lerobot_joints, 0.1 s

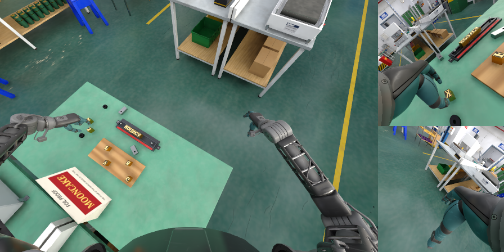R joints -4 50 -13 117 29 -63 33, 479 -330 900, 0 0 -100, 100 0 0, 96, tips 15 -12 123, 21 106 124, 4 106 125, -13 107 122. L joints 57 73 -88 53 -36 54 89, 477 620 871, -1 0 -100, -72 69 1, 28, tips 15 -17 125, 15 -77 126, 6 -43 74, -10 -40 66. Torso joints 426. Camera 216 0 1564, 36 0 -93, 0 -100 0
{"right_j1.pos": -3.9, "right_j2.pos": 50.4, "right_j3.pos": -12.7, "right_j4.pos": 117.5, "right_j5.pos": 28.6, "right_j6.pos": -62.7, "right_j7.pos": 32.6, "right_grip.pos": 100, "right_thumb_x.pos": 14.9, "right_thumb_y.pos": -12.0, "right_thumb_z.pos": 123.1, "right_index_x.pos": 21.1, "right_index_y.pos": 105.6, "right_index_z.pos": 124.2, "right_middle_x.pos": 3.9, "right_middle_y.pos": 106.3, "right_middle_z.pos": 125.3, "right_ring_x.pos": -12.5, "right_ring_y.pos": 106.7, "right_ring_z.pos": 121.6, "left_j1.pos": 57.1, "left_j2.pos": 73.3, "left_j3.pos": -88.4, "left_j4.pos": 52.8, "left_j5.pos": -35.5, "left_j6.pos": 54.0, "left_j7.pos": 88.9, "left_grip.pos": 29, "left_thumb_x.pos": 15.2, "left_thumb_y.pos": -16.9, "left_thumb_z.pos": 124.5, "left_index_x.pos": 15.4, "left_index_y.pos": -76.8, "left_index_z.pos": 126.0, "left_middle_x.pos": 6.4, "left_middle_y.pos": -43.2, "left_middle_z.pos": 74.2, "left_ring_x.pos": -9.8, "left_ring_y.pos": -40.2, "left_ring_z.pos": 65.6, "t1.pos": 426.1}

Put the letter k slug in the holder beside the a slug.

{"right_j1.pos": -3.9, "right_j2.pos": 50.4, "right_j3.pos": -12.7, "right_j4.pos": 117.5, "right_j5.pos": 28.5, "right_j6.pos": -62.7, "right_j7.pos": 32.6, "right_grip.pos": 100, "right_thumb_x.pos": 14.9, "right_thumb_y.pos": -12.0, "right_thumb_z.pos": 123.1, "right_index_x.pos": 21.1, "right_index_y.pos": 105.6, "right_index_z.pos": 124.3, "right_middle_x.pos": 3.9, "right_middle_y.pos": 106.3, "right_middle_z.pos": 125.3, "right_ring_x.pos": -12.6, "right_ring_y.pos": 106.7, "right_ring_z.pos": 121.6, "left_j1.pos": 55.8, "left_j2.pos": 72.2, "left_j3.pos": -88.2, "left_j4.pos": 51.4, "left_j5.pos": -34.4, "left_j6.pos": 53.1, "left_j7.pos": 87.7, "left_grip.pos": 29, "left_thumb_x.pos": 15.0, "left_thumb_y.pos": -17.1, "left_thumb_z.pos": 124.5, "left_index_x.pos": 16.1, "left_index_y.pos": -76.5, "left_index_z.pos": 125.9, "left_middle_x.pos": 6.4, "left_middle_y.pos": -43.2, "left_middle_z.pos": 74.3, "left_ring_x.pos": -9.8, "left_ring_y.pos": -40.2, "left_ring_z.pos": 65.7, "t1.pos": 426.2}
